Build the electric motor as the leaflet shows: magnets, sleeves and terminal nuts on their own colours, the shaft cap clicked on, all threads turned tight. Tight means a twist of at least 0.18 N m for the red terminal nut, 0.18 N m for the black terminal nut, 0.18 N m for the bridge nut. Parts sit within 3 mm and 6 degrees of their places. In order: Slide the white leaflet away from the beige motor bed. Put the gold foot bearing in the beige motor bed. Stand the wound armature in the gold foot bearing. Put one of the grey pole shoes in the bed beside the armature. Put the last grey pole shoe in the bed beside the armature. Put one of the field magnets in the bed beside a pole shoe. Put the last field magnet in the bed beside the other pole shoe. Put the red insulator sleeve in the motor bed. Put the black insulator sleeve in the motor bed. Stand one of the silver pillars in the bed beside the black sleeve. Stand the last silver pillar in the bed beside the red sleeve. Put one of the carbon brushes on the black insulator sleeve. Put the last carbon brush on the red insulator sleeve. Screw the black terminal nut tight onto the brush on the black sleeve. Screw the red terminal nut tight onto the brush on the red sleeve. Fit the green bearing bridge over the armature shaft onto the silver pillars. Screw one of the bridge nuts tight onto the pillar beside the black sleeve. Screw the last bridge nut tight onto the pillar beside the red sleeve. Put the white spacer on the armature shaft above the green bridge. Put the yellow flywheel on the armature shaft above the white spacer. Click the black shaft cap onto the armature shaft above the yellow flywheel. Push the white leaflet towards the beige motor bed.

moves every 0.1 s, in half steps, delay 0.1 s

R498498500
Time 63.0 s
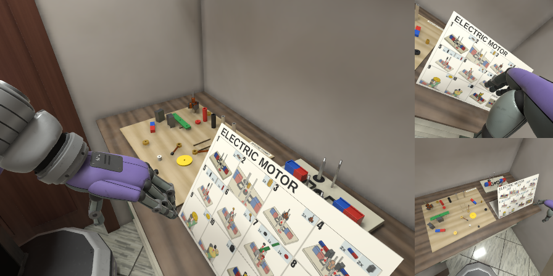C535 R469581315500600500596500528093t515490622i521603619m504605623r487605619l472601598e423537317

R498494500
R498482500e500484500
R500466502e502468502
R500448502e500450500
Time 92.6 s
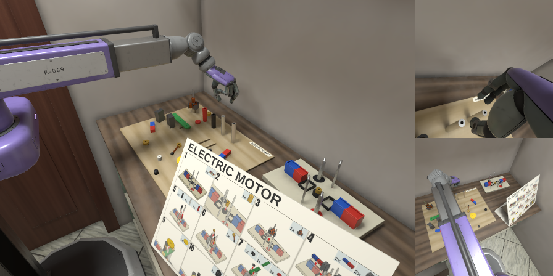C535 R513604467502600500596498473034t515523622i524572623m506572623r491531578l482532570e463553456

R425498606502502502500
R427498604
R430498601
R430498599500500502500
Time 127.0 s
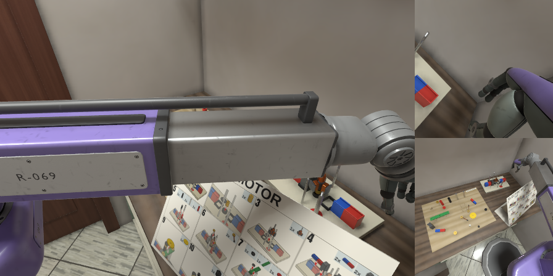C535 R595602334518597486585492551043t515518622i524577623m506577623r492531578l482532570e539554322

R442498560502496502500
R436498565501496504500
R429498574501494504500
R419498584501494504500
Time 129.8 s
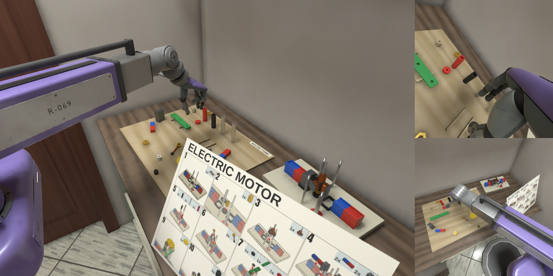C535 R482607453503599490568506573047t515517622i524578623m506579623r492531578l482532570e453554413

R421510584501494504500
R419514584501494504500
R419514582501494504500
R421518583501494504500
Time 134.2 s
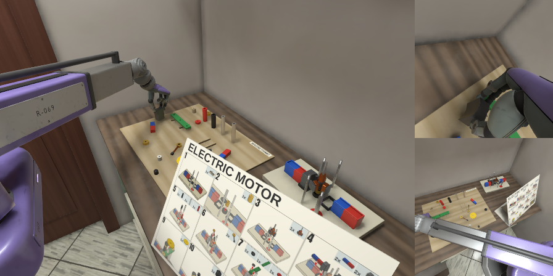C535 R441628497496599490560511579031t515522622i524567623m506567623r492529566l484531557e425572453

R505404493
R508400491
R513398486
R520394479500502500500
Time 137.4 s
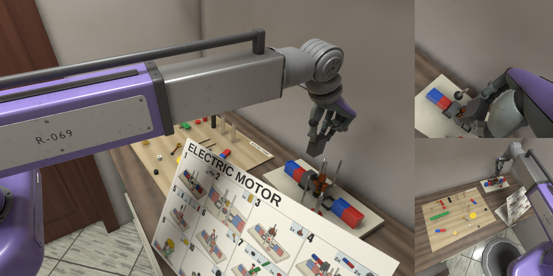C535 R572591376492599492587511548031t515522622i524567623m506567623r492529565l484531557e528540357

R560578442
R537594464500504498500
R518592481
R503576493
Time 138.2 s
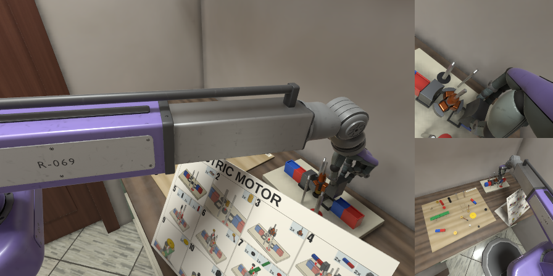C535 R584616366492599493589510545030t515521622i524567623m506567623r492529565l484531557e541561347

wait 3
R498494502
hold
hold
R498496498
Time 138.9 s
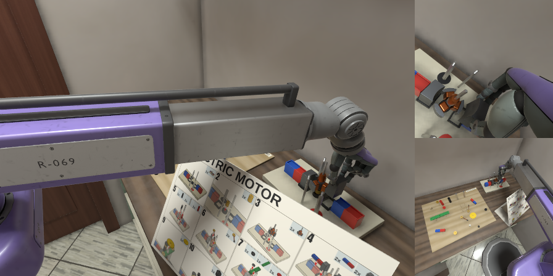C535 R584616366492599493589510545030t515521622i524567623m506567623r492529565l484531557e540561347

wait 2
R496510501503498496500
R494524501505498493500
R496532499506498499500
R502530498508500510500
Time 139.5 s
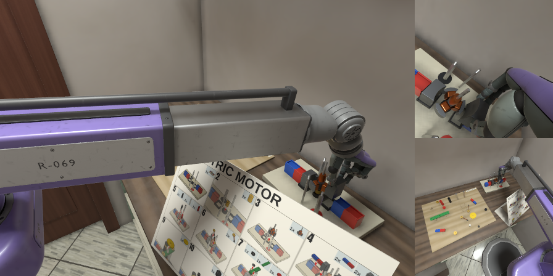C535 R583618366494600494588508546030t515521622i524567623m506567623r492529565l484531557e539563347

R506524499507500516500
R504520499507500516500
R500512498
R500508498
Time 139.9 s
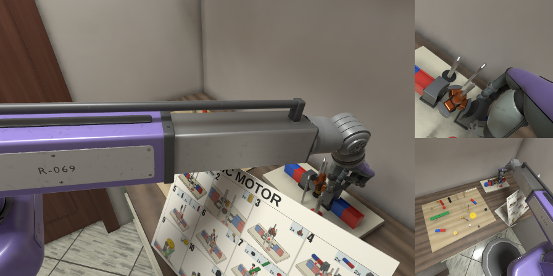C535 R584624366487599499588512547030t515521622i524567623m506567623r492529565l484531557e543568345

R500504498
R502500498
R502496500
R502496500
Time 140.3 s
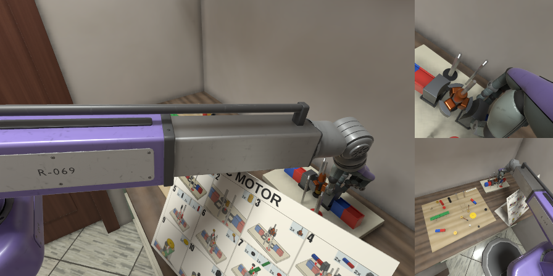C535 R584626366485599499587513547030t515521622i524567623m506567623r492529565l484531557e545569344

R498496500503500496500
R495496495505500493500
R493496495506500489500
R493498495506500491500
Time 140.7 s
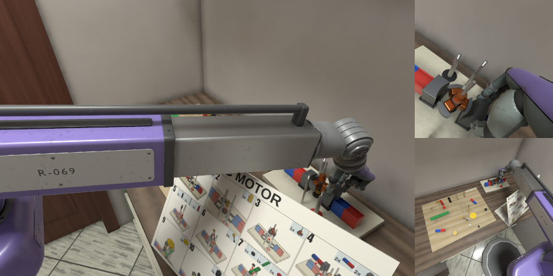C535 R584626366487599501588511547030t515521622i524567623m506567623r492529565l484531557e544570344

R495496495503502493500t503531488m500486494
R497496493
R500496492
hold
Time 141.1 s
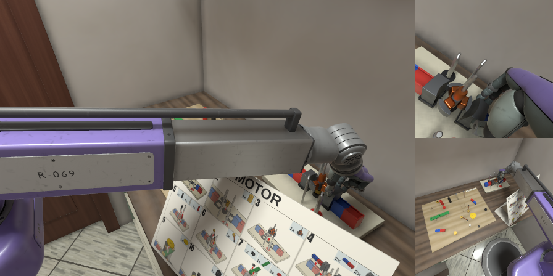C535 R584626365492600503588505546030t515522622i524567623m506567623r492529565l484531557e540571342

R498498498496500499500
R498498502491502496500
R495498503491506496500
R495498503493506497500
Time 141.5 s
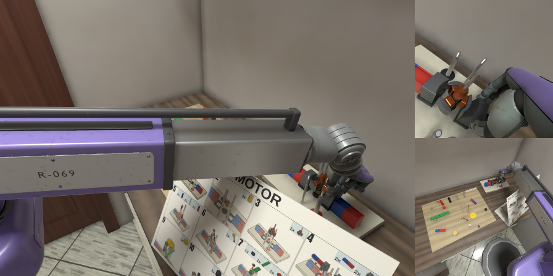C535 R584626365493600501589505546030t515522622i524567623m506567623r492529565l484531557e540571343

R496500501494496497500
R498500502494484497500
R497500504496490497500
R495498503496500499500
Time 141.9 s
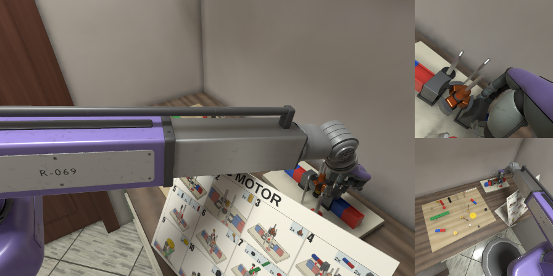C535 R584627366496600497588505547030t515522622i524567623m506567623r492529565l484531557e539571345

R496498501498506500500
hold
hold
hold
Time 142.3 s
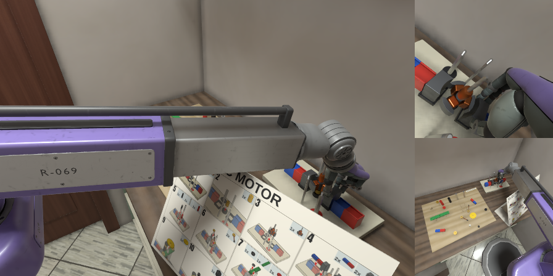C535 R583627366496600495588505547030t515522622i524567623m506567623r492529565l484531557e538571346

hold
R498500500
R498508500t502523493i498486497m500489496
Rt500508498i499495499m500496499r500500499
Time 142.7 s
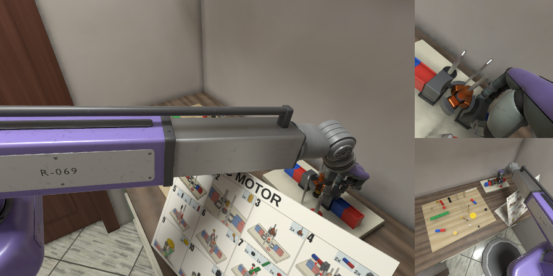C535 R583627366496600495588505547030t515522622i524567623m506567623r492529565l484531557e538571346

Rt500499500i500501500m500501500r500500501l500500501
Rr499500500l499500500
Ri500501500m500501500r500500499l500500499
Rt500500499m500501500r500500499l501500500
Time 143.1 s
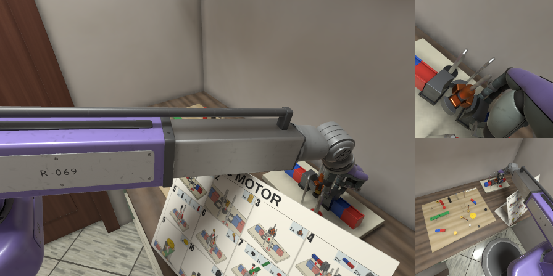C535 R583628366496600495588505547034t515520622i524569623m507569623r492529565l483531557e538572346

Rt500498500i500503500m500503500l501500500
Rt500495500i500508500m500507500r500500503l500500502
Rt500496500r500499505l499500508
Rt500499500r499502509l499500506
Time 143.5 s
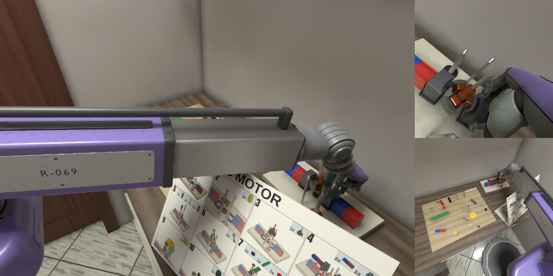C535 R583628366496600495588506547040t515518622i524573623m507573623r492528566l483531557e538572346

Rt500502500i500501499r499502507l500501509
Rr499503507
Rl500501506
R498488498t500502500i500497500m500496499l500501504
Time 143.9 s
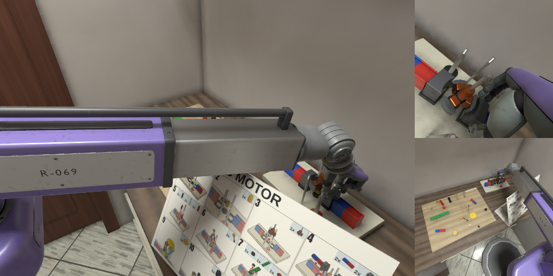C535 R583628366496600495588506547044t515517622i524577623m507577623r491530575l483531566e538572346

R498464498t500504500i500495500m500494499r500500501
R498440500t500504500
R496420501t500504500i500497500m500498500
R489408506t500501500i500501500
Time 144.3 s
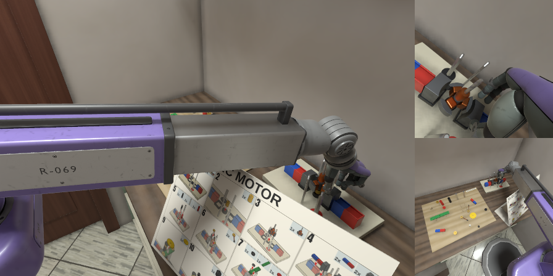C535 R583623366496600495588506547037t515521622i524573623m507572622r491531579l482532570e538568346

R479402514t501509498i499497500m499496499r500499497l500500499
R462408527500502500500t500501500i500500501m499500500r500500499l500500501
R438424545t500505499i500499500m500498500r500500499l500500501
R415446563500504502500t500498501m500502501
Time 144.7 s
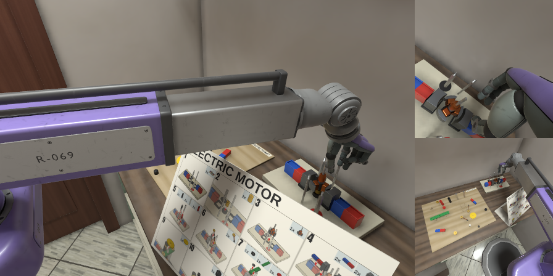C535 R580606369496600495588505546029t515526621i523571623m506569622r491531578l482532569e534553348

R395472578500506502500t500498501
R386490586500508502500
R381498587502506502500
R383498587502506502500
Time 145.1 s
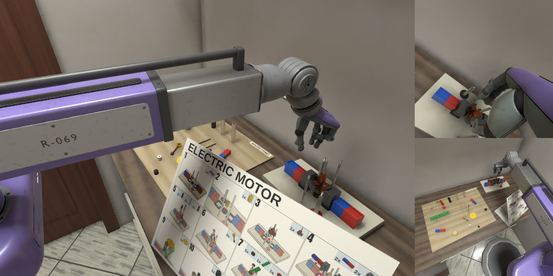C535 R562599383496600495590506543032t515524622i524571623m506571623r491531578l482532570e517547360

R384498586502506502500
R383498587500506502500
R383498587500506502500
R383498587500506502500
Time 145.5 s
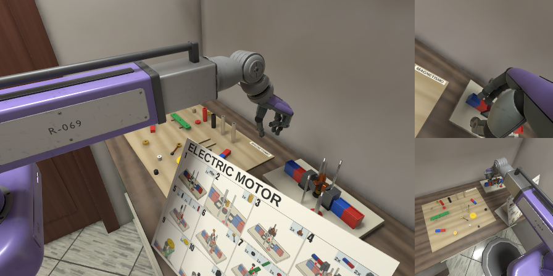C535 R539599400495600496592506539032t515524622i524571623m506571623r491531578l482532570e496547374

R383498587502506502500
R384498586502506502500
R386498586501506504500
R383500587501506504500
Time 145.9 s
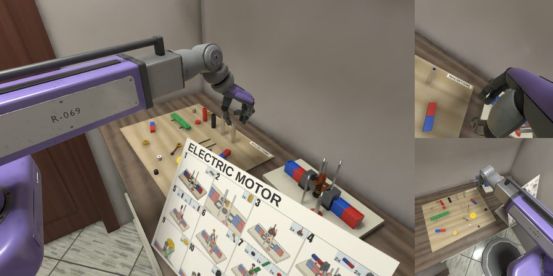C535 R517599417494600496593507535032t515524622i524571623m506571623r491531578l482532570e477547388

R383500587502506502500
R384498586502506502500
R384498586502506502500
R386498586501506504500
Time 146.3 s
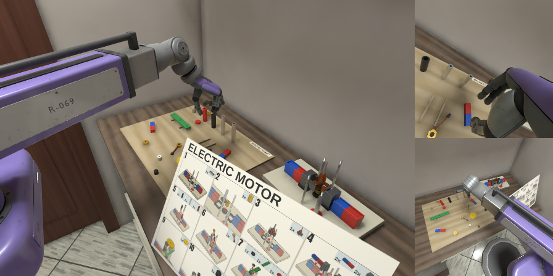C535 R494599434493600496595508531032t515524622i524571623m506571623r491531578l482532570e459547403

R386498586502506502500
R386498586500506502500
R386498586500506502500
R386498586501506504500
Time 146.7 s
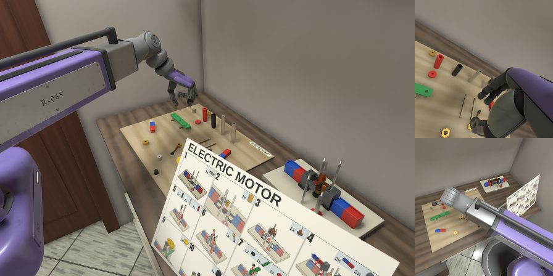C535 R472599451492600497596508527032t515524622i524571623m506571623r491531578l482532570e441547418

R383498587501506504500
R386506584502506502500
R397528578502506502500
R415554563
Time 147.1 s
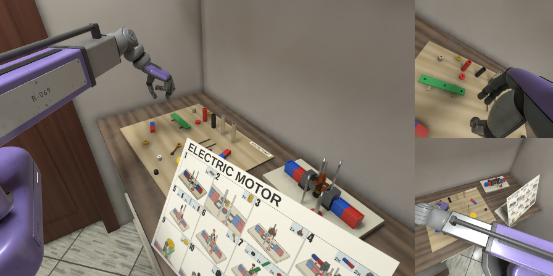C535 R450599468491600497597509522032t515524622i524571623m506571623r491531578l482532570e423547434

R438584545500502502500
R462600527
R481608515
R489602506502500502500
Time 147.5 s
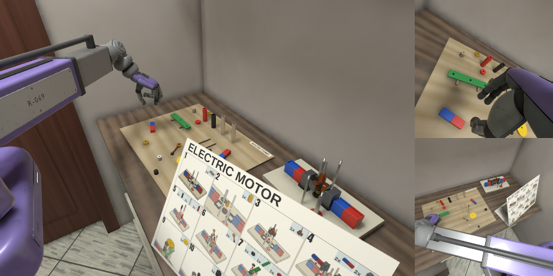C535 R437613478491600497597510520032t515524622i524571623m506571623r491531578l482532570e412559445

R496582501
R498558498
R500530498
R500508498
